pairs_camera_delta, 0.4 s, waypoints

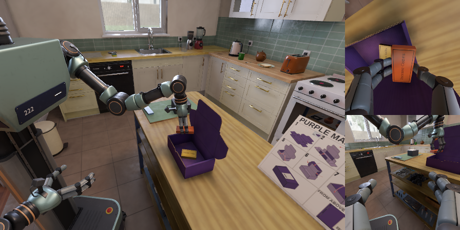R -345 210 594, 33 -36 87, 94 20 -28, 112, tips 0 -65 145, 12 64 147, -12 64 147. L 62 66 847, 14 86 49, 5 -50 86, 40, tips 0 29 145, 12 -28 147, -12 -29 146. Base. Camera 1473, 3 -85 -52

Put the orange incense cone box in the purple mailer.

R: position x=+0 y=+0 z=+0 rotation rx=-0.1 ry=+0.0 rz=+0.0 grip=+1 thumb thumb_x=+0 thumb_y=+0 thumb_z=+0 index index_x=+0 index_y=+0 index_z=+0 middle middle_x=+0 middle_y=+0 middle_z=+0 | L: position x=+27 y=+59 z=-48 rotation rx=-0.5 ry=+18.3 rz=+10.5 grip=-15 thumb thumb_x=+0 thumb_y=-9 thumb_z=-2 index index_x=+0 index_y=+8 index_z=-1 middle middle_x=+0 middle_y=+7 middle_z=-1 | base forward=+0 left=+0 turn_left=+0.0
